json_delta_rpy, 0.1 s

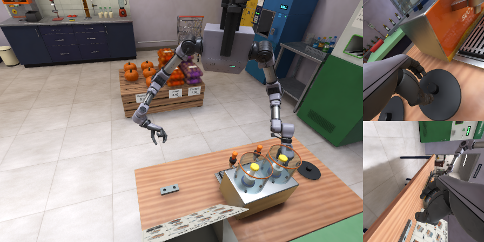R 399 -341 133, 67 38 -64, -50 87 0, 36, tips 15 21 125, 23 72 125, 5 72 126, -11 40 66, -27 38 59. L 347 463 78, 0 0 -100, -99 -13 0, 51, tips 15 -14 125, 23 -80 125, 5 -80 125, -11 -40 66, -27 -37 60. Base. Camera 1217 -66 1038, -76 -12 -64, -19 98 3

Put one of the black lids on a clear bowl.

{"left": {"position": {"x": 0.5, "y": 0.5, "z": -1.1}, "thumb": {"thumb_x": 0.0, "thumb_y": -1.1, "thumb_z": 0.0}}}
